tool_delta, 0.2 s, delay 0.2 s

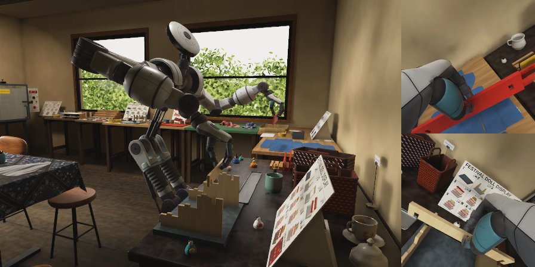R 78 267 977, 4 100 -1, 94 -4 -35, 4, tips 21 43 153, 30 67 154, 6 68 155. L 603 162 2074, 0 100 0, -94 0 35, 3, tips 21 -45 153, 30 -68 154, 6 -69 153. Base. Camera 496, 0 15 99, 100 -1 0

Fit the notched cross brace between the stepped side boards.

R473495509500500500496t502514496i499489495m500496498 L500500500500500500497t502485495i500509497m500505498 B500500500
